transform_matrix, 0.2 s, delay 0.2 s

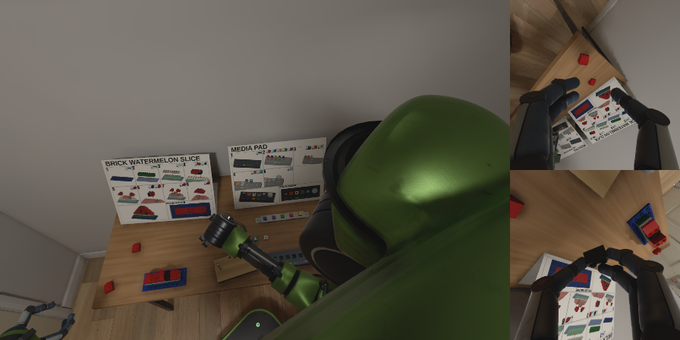R 450 -150 982, 38 33 -87, -27 93 24, 19, tips 0 -19 145, 12 23 147, -12 11 144. L 524 310 1045, 49 -42 -77, 87 19 45, 45, tips 0 32 145, 12 -30 147, -12 -31 147. Base. Camera 87 -51 1815, 45 -42 -79, -68 -74 0
right matrix: -0.886 -0.270 0.377 0.450 -0.145 0.933 0.329 -0.150 -0.441 0.237 -0.866 0.982; gripper: 0.019; thumb: 0.000 -0.019 0.145; index: 0.012 0.023 0.147; middle: -0.012 0.011 0.144
left matrix: 0.047 0.871 0.489 0.524 0.890 0.186 -0.416 0.310 -0.454 0.454 -0.767 1.045; gripper: 0.045; thumb: 0.000 0.032 0.145; index: 0.012 -0.030 0.147; middle: -0.012 -0.031 0.147
base: 0.000 0.000 0.000

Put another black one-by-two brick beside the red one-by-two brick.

right matrix: -0.797 -0.482 0.363 0.475 -0.300 0.839 0.455 -0.031 -0.524 0.253 -0.813 0.982; gripper: 0.003; thumb: 0.000 -0.008 0.142; index: 0.012 0.006 0.141; middle: -0.012 0.010 0.144
left matrix: 0.047 0.871 0.489 0.524 0.890 0.186 -0.417 0.310 -0.454 0.454 -0.766 1.045
